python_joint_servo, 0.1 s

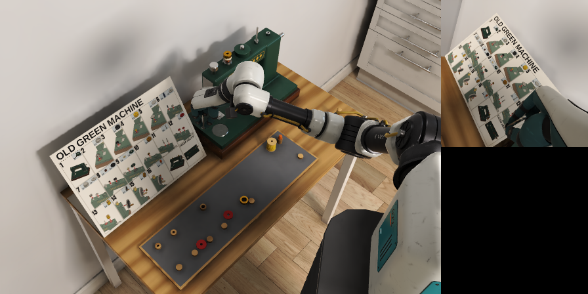R joints 12 38 102 35 -71 8, 509 -410 234, 7 1 -100, 100 0 7, 0, tips 15 39 124, 16 55 126, 7 45 65, -10 41 58, -22 41 52. Torso joints 427. Base. Camera 261 391 1222, 15 -59 -80, -97 -24 0
arm.servo_j([0.210, 0.656, 1.786, 0.603, -1.235, 0.136])
arm.gripper.move(0.000)
arm.move_thumb(0.015, 0.039, 0.124)
arm.move_index(0.016, 0.055, 0.126)
arm.move_middle(0.007, 0.045, 0.065)
arm.move_ring(-0.010, 0.041, 0.058)
arm.move_little(-0.022, 0.041, 0.052)
torso.move(0.427)
base.move(0.000, 0.000, 0.000)

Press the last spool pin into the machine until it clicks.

arm.servo_j([0.184, 0.808, 1.781, 0.644, -1.207, 0.301])
arm.move_thumb(0.016, 0.046, 0.122)
arm.move_index(0.017, 0.047, 0.123)
arm.move_ring(-0.010, 0.042, 0.058)
arm.move_little(-0.021, 0.041, 0.052)
